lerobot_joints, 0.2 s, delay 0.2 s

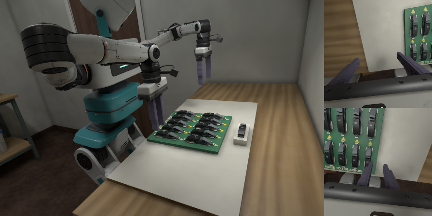R joints 113 39 -107 126 -77 79 85, 344 -132 106, 0 0 -100, -4 -100 0, 35. L joints 124 62 -113 111 107 -91 43, 413 306 164, 0 0 -100, -4 -100 0, 128. Torso joints 302. Base. Camera 667 -684 426, -44 82 -37, 89 43 -12
{"right_j1.pos": 113.0, "right_j2.pos": 39.2, "right_j3.pos": -106.6, "right_j4.pos": 125.6, "right_j5.pos": -76.6, "right_j6.pos": 78.6, "right_j7.pos": 84.5, "right_grip.pos": 27, "left_j1.pos": 123.6, "left_j2.pos": 62.2, "left_j3.pos": -112.8, "left_j4.pos": 110.7, "left_j5.pos": 106.5, "left_j6.pos": -91.5, "left_j7.pos": 43.1, "left_grip.pos": 100, "t1.pos": 301.7, "forward.pos": 0.0, "left.pos": 0.0, "turn_left.pos": 0.0}

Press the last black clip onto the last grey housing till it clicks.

{"right_j1.pos": 118.2, "right_j2.pos": 56.0, "right_j3.pos": -107.2, "right_j4.pos": 120.7, "right_j5.pos": -73.5, "right_j6.pos": 87.9, "right_j7.pos": 64.0, "right_grip.pos": 90, "left_j1.pos": 123.5, "left_j2.pos": 62.2, "left_j3.pos": -112.9, "left_j4.pos": 110.7, "left_j5.pos": 106.4, "left_j6.pos": -91.3, "left_j7.pos": 43.2, "left_grip.pos": 100, "t1.pos": 302.5, "forward.pos": 0.0, "left.pos": 0.0, "turn_left.pos": 0.0}
